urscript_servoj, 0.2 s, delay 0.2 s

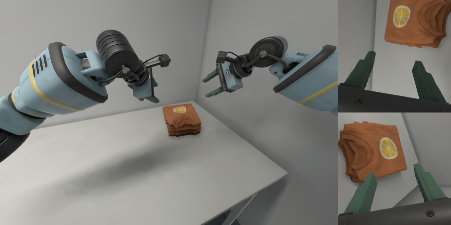R joints 128 38 -67 82 -94 68 -63, 694 -161 1071, 58 48 -66, 71 11 70, 58. L joints 127 24 -66 95 -120 83 -23, 649 54 1067, 69 -26 -67, -71 -11 -69, 58. Torso joints 306. Base. Head 0 31. Camera 235 0 1229, 85 0 -52, 0 -100 0
servoj([2.2425, 0.6615, -1.1746, 1.4334, -1.6391, 1.1832, -1.1029]) # right
rq_move(120) # right
servoj([2.2239, 0.4218, -1.1497, 1.6528, -2.0921, 1.4450, -0.4038]) # left
rq_move(120) # left
set_torso([0.306])
set_base([0.000, 0.000, 0.0000])
set_head([0.0000, 0.5487])

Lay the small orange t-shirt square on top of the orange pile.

servoj([2.2912, 0.6004, -1.1681, 1.3214, -1.6043, 1.2462, -1.1428]) # right
servoj([2.2624, 0.4068, -1.1250, 1.5720, -2.0301, 1.4698, -0.4613]) # left
